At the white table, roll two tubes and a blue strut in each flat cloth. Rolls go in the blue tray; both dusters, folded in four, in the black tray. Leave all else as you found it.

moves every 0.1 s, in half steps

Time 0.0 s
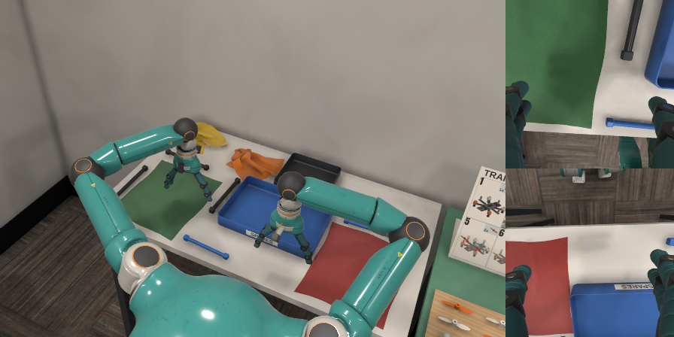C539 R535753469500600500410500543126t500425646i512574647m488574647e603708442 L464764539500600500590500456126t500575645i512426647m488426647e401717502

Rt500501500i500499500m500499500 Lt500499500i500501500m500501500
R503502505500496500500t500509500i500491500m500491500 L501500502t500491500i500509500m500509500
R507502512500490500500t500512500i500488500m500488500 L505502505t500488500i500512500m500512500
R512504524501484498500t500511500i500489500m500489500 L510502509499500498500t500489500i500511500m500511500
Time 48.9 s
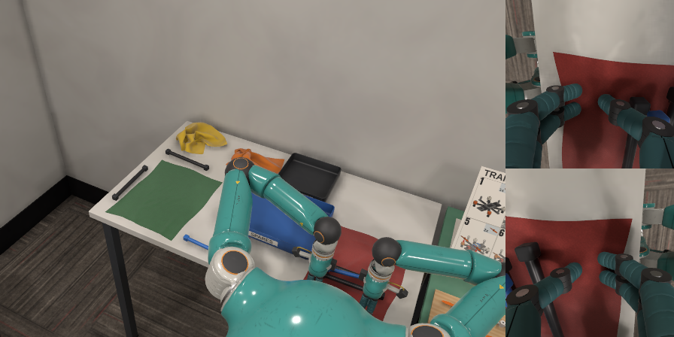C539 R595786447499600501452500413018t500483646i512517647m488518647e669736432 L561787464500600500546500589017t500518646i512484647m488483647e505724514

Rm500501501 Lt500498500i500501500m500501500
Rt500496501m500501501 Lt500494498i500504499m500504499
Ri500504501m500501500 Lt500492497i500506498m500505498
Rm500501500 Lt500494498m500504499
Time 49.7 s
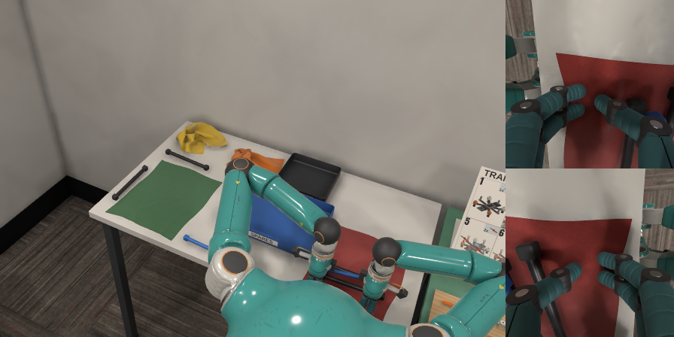C539 R595786447499600501452500413016t500483646i512516647m488516647e669736432 L561787464500600500546500589010t500514644i512488646m488487646e505724514

Li500495502m500495502
Lt500504502m500495502
Rt500497500i500502500 Li500495502m500495502
Lt500504501i500494501
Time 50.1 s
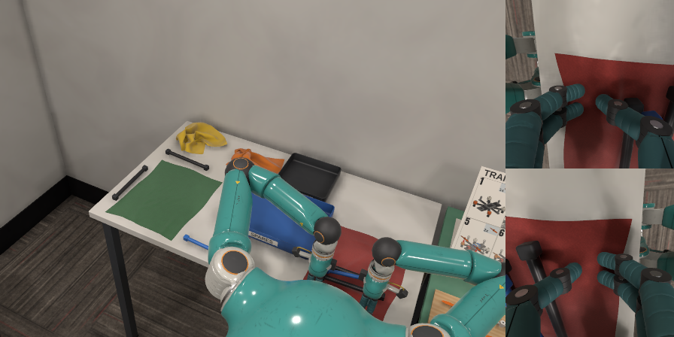C539 R595786447499600501452500413016t500482646i512516647m488515647e669736432 L561787464500600500546500589012t500515645i512486646m488486646e505724514

Rt500498500 Li500494501
Rm500501500 Lt500504501m500495501
Lt500504501
hold
Lm500495502
R500502500t500499501 L500500500
R500498500498500499500t500491501i500509501m500509500 L500494500t500510501i500489501m500488501
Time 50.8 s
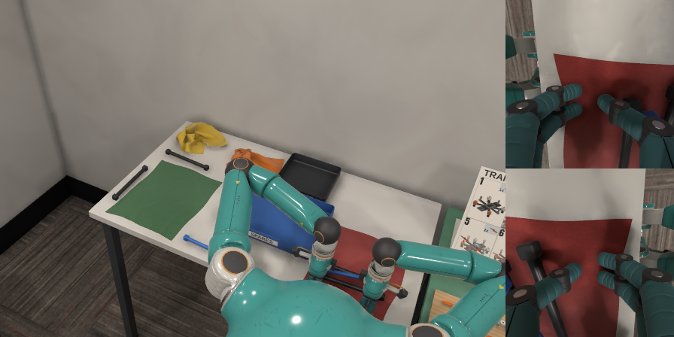C539 R595786447499600501452500413016t500482645i512516646m488515646e669736432 L561787464500600500546500589018t500518646i512483647m488484647e505724514

R500490500t500480501i500520501m500520500 L498488499t500518500i500482500m500478500
R500484500t500476500i500520500m500518500 L498484499m500480499
R501484502501500498500t500488499i500511499m500511500 L500482500t500509499i500491499m500490499
R501486502t500498499i500503499 L501482502m500499499
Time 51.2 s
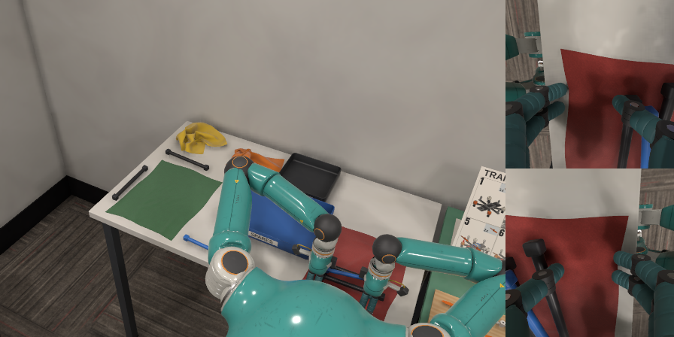C539 R596783447500600500452500413056t500461646i512535647m488533647e668734433 L561784464500600500546500589053t500535646i512466647m488463647e505722514

R501488502t500503500 L501486502
R501490502t500503500i500499500 L501492502m500502500
hold
hold
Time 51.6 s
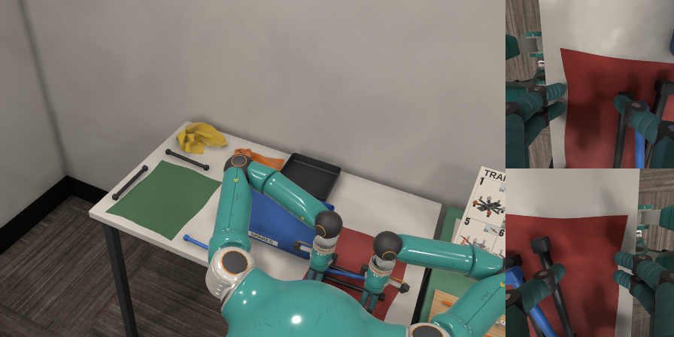C539 R596781448500600500452500413053t500464646i512534647m488534647e668733433 L561782464500600500546500589052t500535645i512466646m488465647e504720514

hold
hold
hold
hold
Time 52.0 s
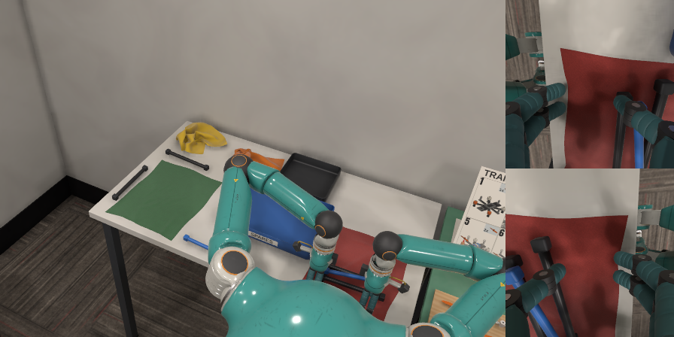C539 R596781448500600500452500413052t500465645i512534647m488534647e668733433 L561782464500600500546500589052t500535645i512466646m488466647e504720514

hold
hold
hold
R498506501
R498510501t500506499i500496499m500495499
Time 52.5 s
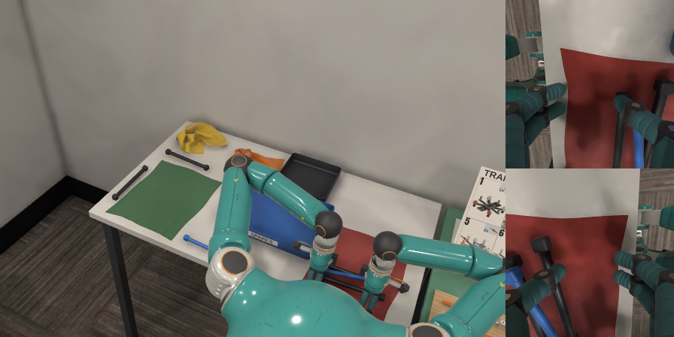C539 R596782448500600500452500413052t500465645i512534647m488534647e668733433 L561782464500600500546500589052t500535645i512466646m488466647e504720514

R497512503t500503500i500497500m500497500
R495512503t500506499i500495499m500495499
R496508501499498502500t500512497i500490498m500490498
Rt500500501i500500501m500500501
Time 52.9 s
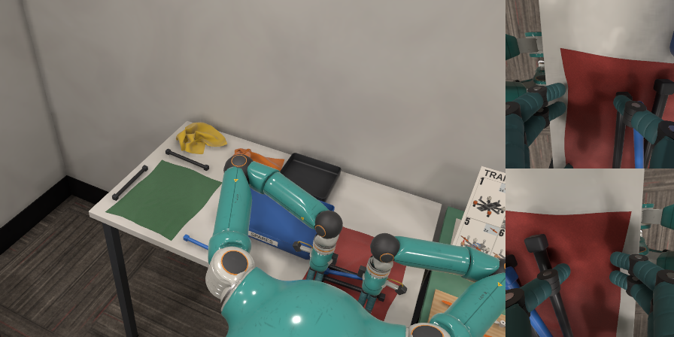C539 R595784448500600500452500412039t500472644i512528645m488528646e667735434 L561782464500600500546500589052t500535645i512466646m488466647e504721514

R502500501500500500500t500496501i500502501m500503501
Rm500505501
R500500500
hold
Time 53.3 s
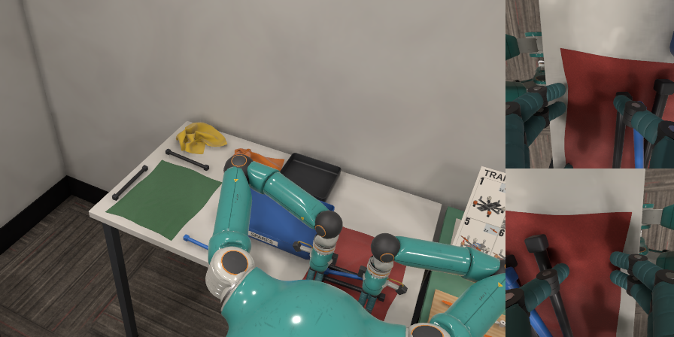C539 R595784448500600500452500412045t500469645i512530646m488530646e668735434 L561782464500600500546500589052t500535645i512466646m488466647e504721514

R500502500
R500508500
R500510500
R500510500
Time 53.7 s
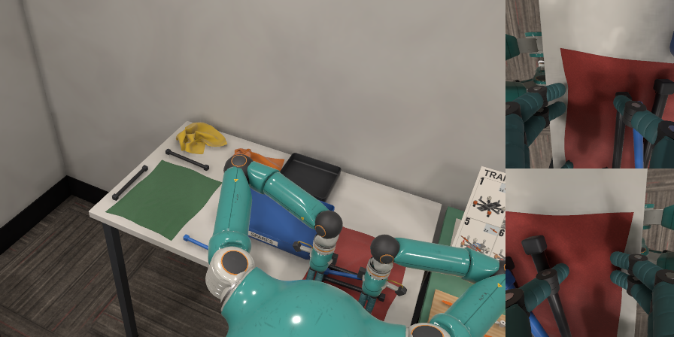C539 R595786448500600500452500412045t500468645i512530646m488530646e668736434 L561782464500600500546500589052t500535645i512466646m488466647e504721514

R500510500
hold
R500506500
hold
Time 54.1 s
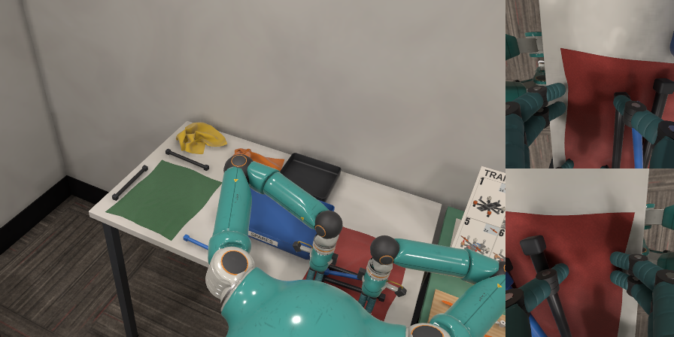C539 R595786448500600500452500412045t500468645i512530646m488530646e668736433 L561782464500600500546500589052t500535645i512466646m488466647e504720514

hold
R500504500i500501501
hold
Rm500501501
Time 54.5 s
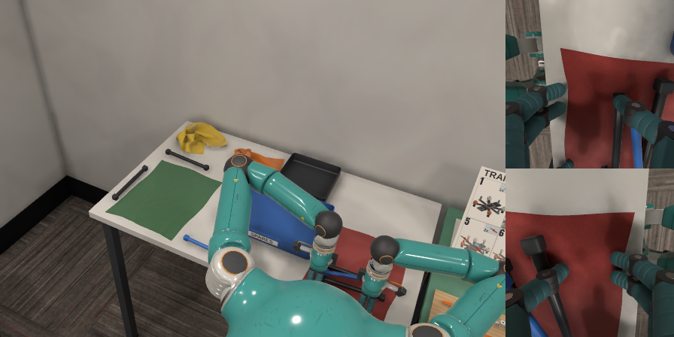C539 R595786448500600500452500412045t500468645i512530646m488530646e668736434 L561782464500600500546500589052t500535645i512466646m488466647e504721514

Rt500501501
Ri500502501
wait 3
Rt500503499i500498500m500498500
Rt500507498i500496499m500496499
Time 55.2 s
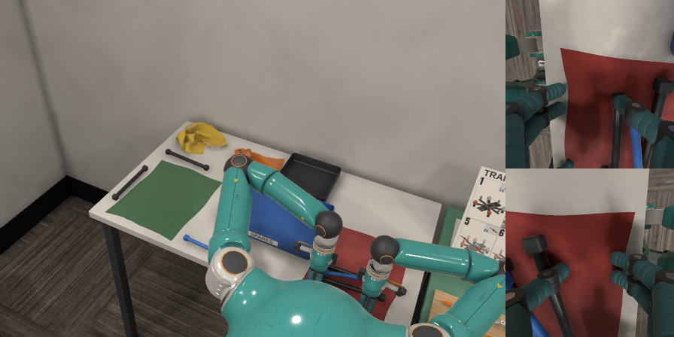C539 R595786449500600500452500412044t500469646i512530647m488530647e668736434 L561782464500600500546500589052t500535645i512466646m488466647e504721514

R500504500t500508498i500494499m500494499
R500502500
R500502500
R500504500t500501500
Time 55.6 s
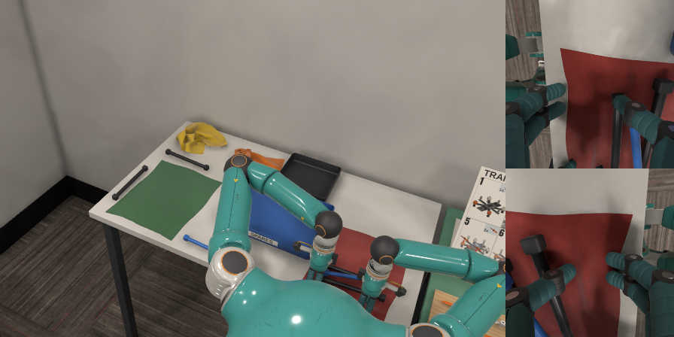C539 R595786448500600500452500412031t500477644i512525646m488525646e668736434 L561782464500600500546500589052t500535645i512466646m488466647e504721514

Rt500494501i500504501m500504501
R500500500i500505501
Rt500494501i500506501m500505501
Rt500497501i500505501m500504501
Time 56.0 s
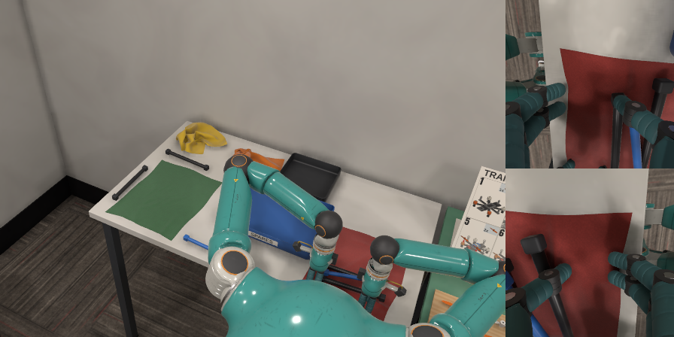C539 R595786448500600500452500412041t500471645i512529646m488528646e668736434 L561782464500600500546500589052t500535645i512466646m488466647e504721514

Rm500504501
Ri500503501
hold
Ri500502501
Rt500505500i500496500m500496500
R501504502i500495500m500495500
R503504505t500505500i500495500m500495500
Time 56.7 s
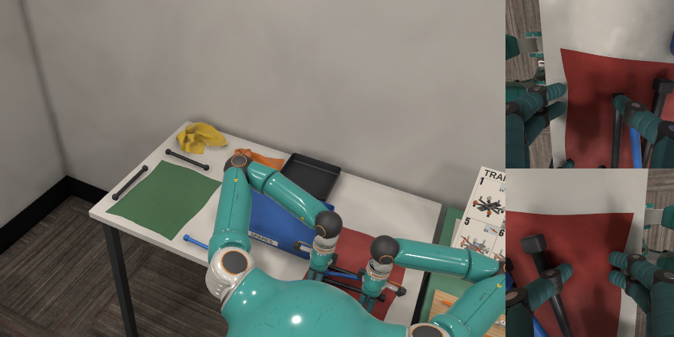C539 R595786448500600500452499412037t500474646i512528647m488527647e668736434 L561782464500600500546500589052t500535645i512466646m488466647e504721514

R505504505t500505500i500495500m500495500
R505504505t500505500i500495500m500495500
R503504505t500505500i500495500m500495500
R503504505t500505500i500495500m500495500
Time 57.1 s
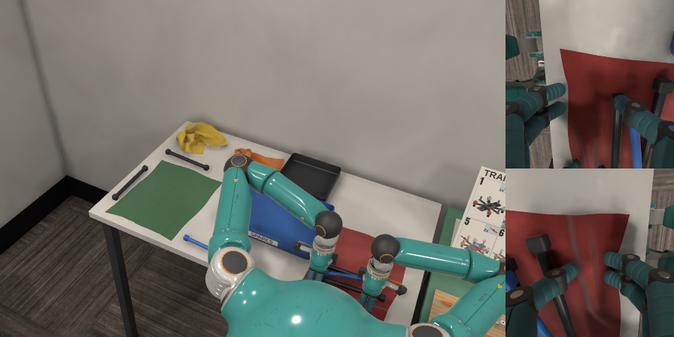C539 R595786450500600500452500412026t500479645i512522646m488522646e668736433 L561782464500600500546500589052t500535645i512466646m488466647e504721514

R503504505t500505500i500496500m500496500
R505504505t500505500i500496500m500496500
R503504505t500505500i500496500m500496500
R503504505t500505500i500496500m500496500
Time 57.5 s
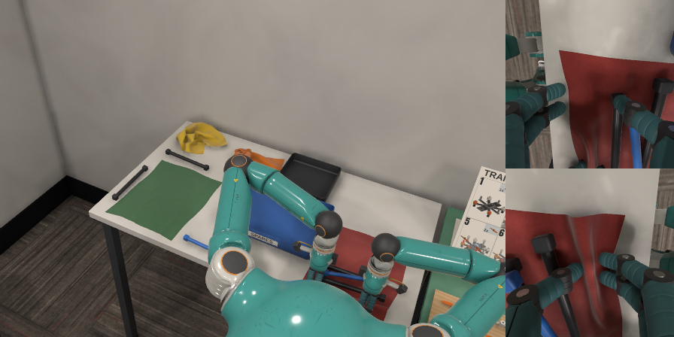C539 R596786451500600500452500412016t500484645i512518646m488518646e668736433 L561782464500600500546500589052t500535645i512466646m488466647e504721514

R503504505t500505500i500496500m500496500
R503504505t500505500i500496500m500496500
R503506505t500504500i500496500m500496500
R503506505t500504500i500496500m500496500
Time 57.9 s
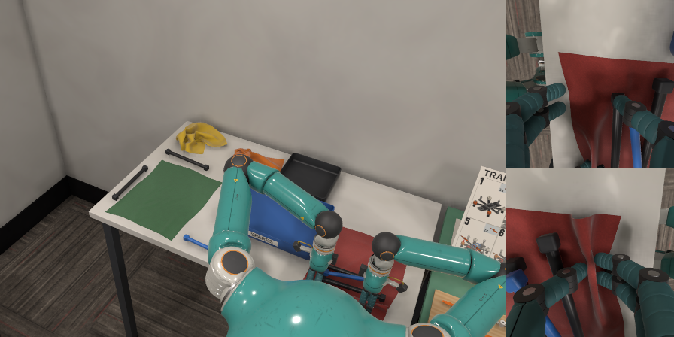C539 R597786452500600500452500412006t500490645i512513646m488513646e668736433 L561782464500600500546500589052t500535645i512466646m488466647e504721514

R503504503t500504501i500496501m500496501
R503504503t500504501i500497501m500497501
Rt500504500i500496500m500496500
Rt500505500i500495500m500495500
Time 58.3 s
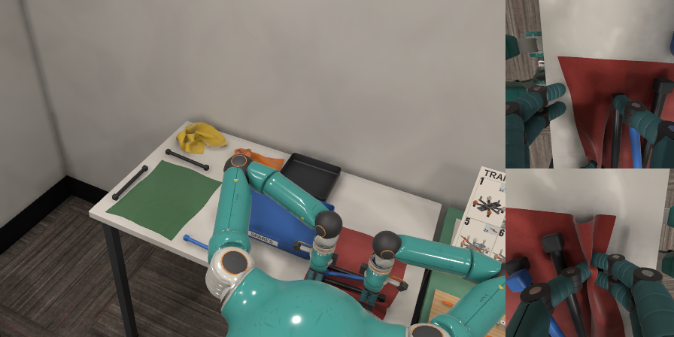C539 R597786453500600500452500412000t500494646i512509647m488509647e669736432 L561782464500600500546500589052t500535645i512466646m488466647e504721514

Ri500495500m500494500
Rt500502500i500494500
Ri500493499m500498499
R500506500t500509496i500494497m500493497
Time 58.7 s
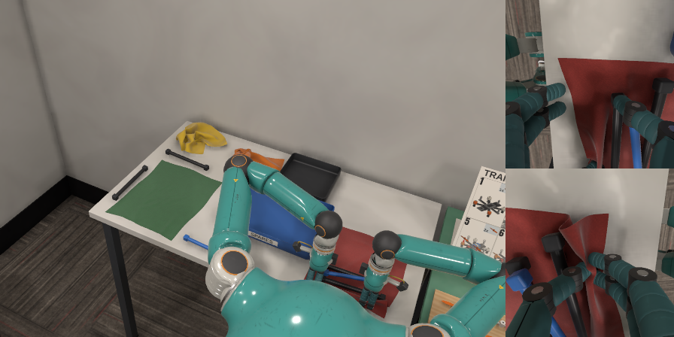C539 R597786453500600500452500412000t500494647i512506648m488507648e669736432 L561782464500600500546500589052t500535645i512466646m488466647e504721514

R502504501t500519490i500487493m500486493
Rt500528483i500480489m500479489
Rt500529482i500478488m500477488
hold
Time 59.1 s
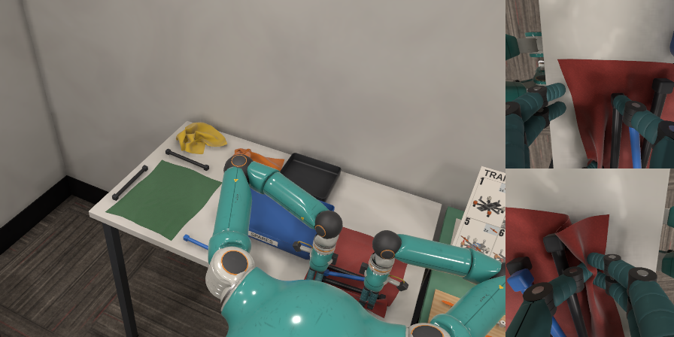C539 R597786453500600500452500412000t500496646i512505647m488507647e669736432 L561782464500600500546500589052t500535645i512466646m488466647e504721514

hold
L498500499500496500500t500495500i500505500m500505500
L494500500500492500500t500492500i500508500m500508500
L490502499500486500500t500493499i500505499m500505499
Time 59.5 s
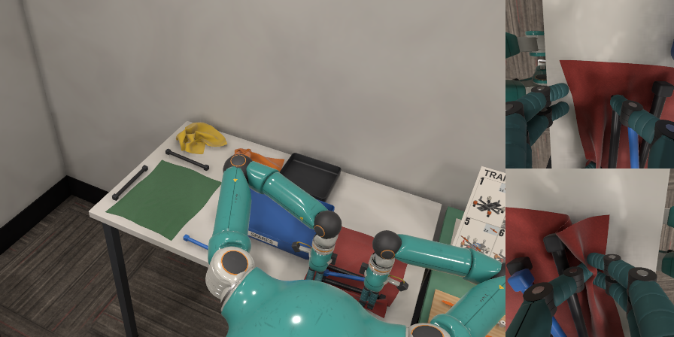C539 R597786453500600500452500412000t500496646i512505647m488507647e669736432 L560782464500600500542500591042t500530645i512471646m488471647e504720514

L489504501500482500500t500498500i500502500m500503500
L491504502500480500500t500495500i500504500m500505500
L491506502500480500500
L493512502500486500500i500504500m500504500
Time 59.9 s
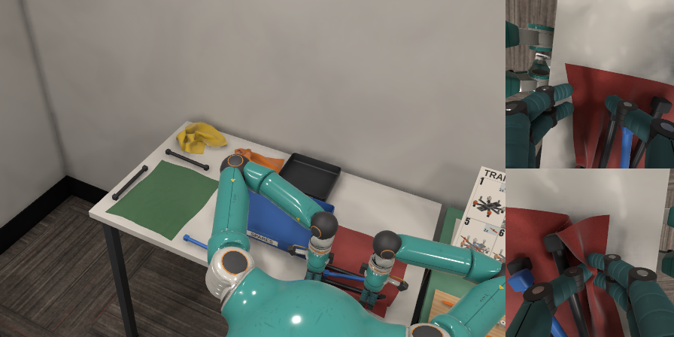C539 R597786453500600500452500412000t500496646i512505647m488507647e669736432 L558783465500600500530500595034t500526645i512474646m488475646e502721514

L496516501t500496499i500503500m500503499
L498512501t500487496i500509498m500510497
Lt500498500i500501500m500501500
Lt500503501
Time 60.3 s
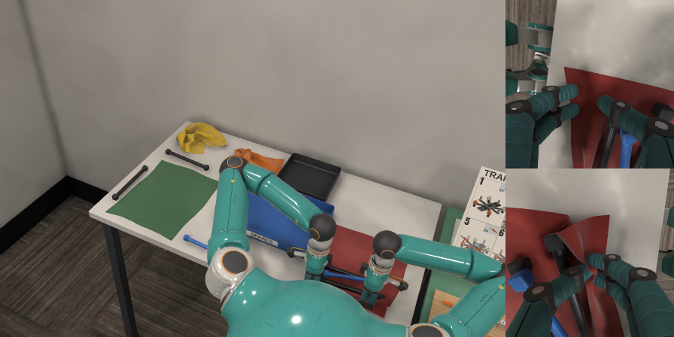C539 R597786453500600500452500412000t500496646i512505647m488507647e669736432 L558785465500600500528500596021t500518644i512479645m488480645e501722514

Lt500507502
hold
hold
L500502500
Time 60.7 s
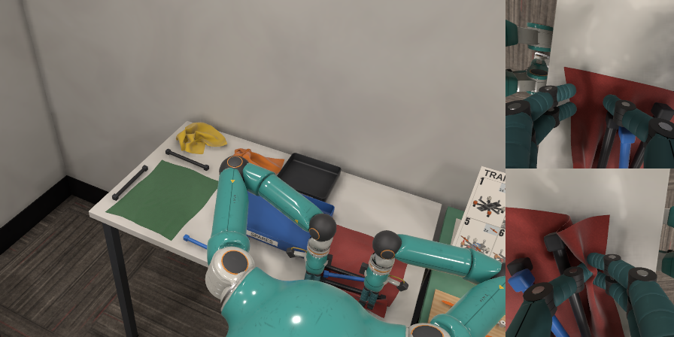C539 R597786453500600500452500412000t500496646i512505647m488507647e669736432 L558785465500600500528500596029t500524645i512477646m488478646e501722514

L500508500
L500512500
L500512500
L501510498
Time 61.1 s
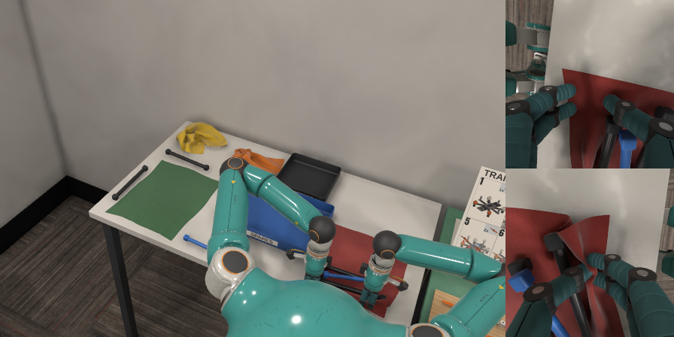C539 R597786453500600500452500412000t500496646i512505647m488507647e669736432 L558787465500600500528500596029t500524645i512477646m488478646e501723514

L501506498
L502506501i500499501m500499501
Lm500498501
hold
L500504500t500501501m500498502
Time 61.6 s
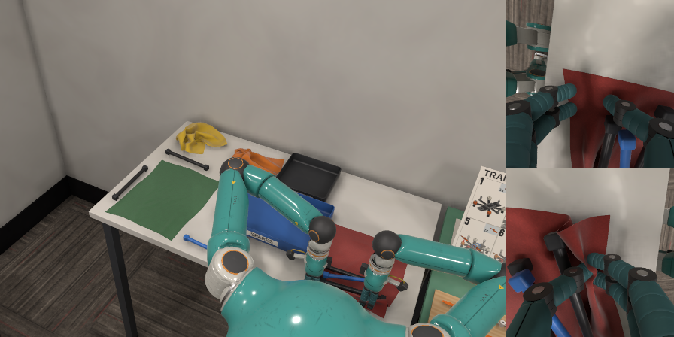C539 R597786453500600500452500412000t500496646i512505647m488507647e669736432 L558787465500600500528500596028t500524645i512478646m488478646e501724514

Li500499502m500497502
hold
Li500498501
Li500498501
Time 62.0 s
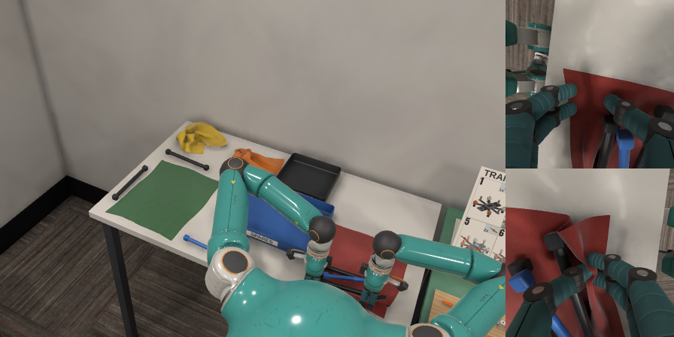C539 R597786453500600500452500412000t500496646i512505647m488507647e669736432 L558787465500600500528501596029t500525646i512478647m488478647e501724514

Lm500496501
Li500497501
Lt500498500i500499501m500498501
L501504502t500494499i500505500m500504500
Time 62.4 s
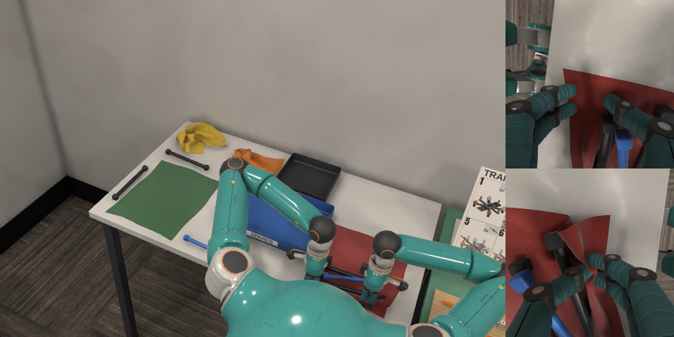C539 R597786453500600500452500412000t500496646i512505647m488507647e669736432 L558787465500600499528501596028t500524646i512478647m488478647e501724514

L501504504m500505500
L502504507t500494500i500505500m500505500
L502504507t500495500i500505500m500505500
L502504507t500496500i500504500m500504500
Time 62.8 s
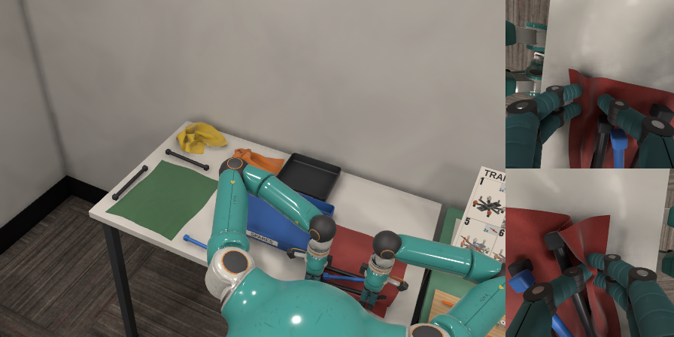C539 R597786453500600500452500412000t500496646i512505647m488507647e669736432 L558787466500600500528500596015t500517645i512484646m488484646e501724514

L502504507t500495500i500504500m500504500
L502504509t500495500i500504500m500504500
L502504509t500496500i500504500m500504500
L500504506t500496500i500504500m500504500
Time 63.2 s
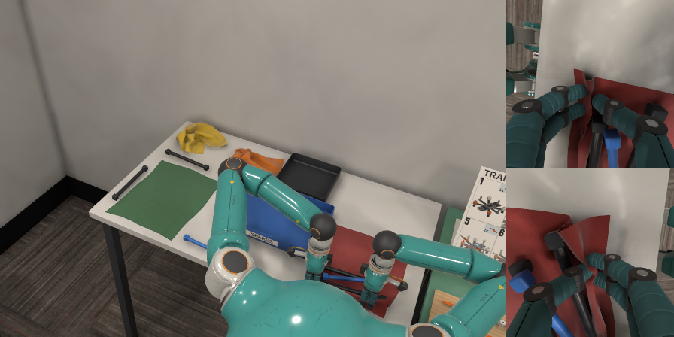C539 R597786453500600500452500412000t500496646i512505647m488507647e669736432 L558787467500600500528500596005t500511645i512489646m488489646e500724514

L500502506t500496501i500504501m500504501
L500504506t500496501i500503501
Lt500496500i500504500m500504500
Lt500495500i500505500m500505500
